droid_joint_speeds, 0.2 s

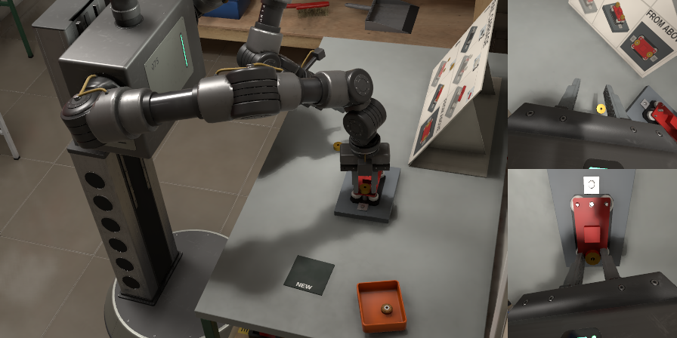R joints 106 -5 -129 63 -60 32 -124, 625 -56 62, 0 0 -100, 97 25 0, 30. L joints 123 -12 -134 126 -76 -9 78, 496 177 117, 55 45 -70, 64 -77 1, 44. Torso joints 687. Base. Camera 909 -1240 1268, -32 66 -68, 93 34 -10

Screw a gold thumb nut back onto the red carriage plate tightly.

[0.13, -0.05, -0.29, 0.13, 0.36, 0.16, -1.40, 0.85, 0.00, 0.00, 0.00, 0.01, 0.00, 0.00, 0.01, 0.60, 0.001, 0.000, 0.000, 0.00]
